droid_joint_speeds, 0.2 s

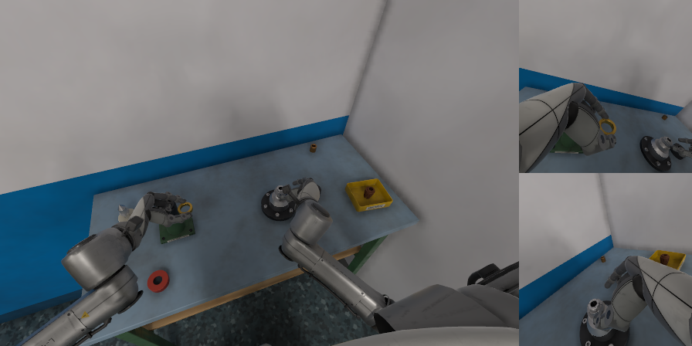R joints -6 21 -27 115 -32 -67 122, 554 -279 118, 69 28 -67, 38 -93 1, 36, tips 13 15 134, 16 86 135, 7 47 80, -11 43 71. L joints 18 42 -55 126 -2 -47 113, 531 40 204, 15 -80 -59, -98 -18 0, 19, tips 14 -25 133, 17 -72 135, 7 -48 68, -11 -46 60. Torso joints 862. Base. Head -20 48. Camera 127 -26 739, 63 -23 -74, -34 -94 0

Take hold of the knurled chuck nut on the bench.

[0.16, 0.46, 0.02, 0.28, 0.67, -0.39, -0.59, 0.65, 0.000, 0.000, 0.000, 0.000, 0.000, 0.000, 0.000, 0.000, 0.000, 0.000, 0.000, 0.000, 0.00, 0.00, 0.00, 0.00, 0.01, 0.00, 0.00, 0.96, 0.000, 0.000, 0.000, 0.000, 0.000, 0.000, 0.000, 0.000, 0.000, 0.000, 0.000, 0.000, -0.002, 0.000, 0.000, 0.00, 0.00, 0.00]
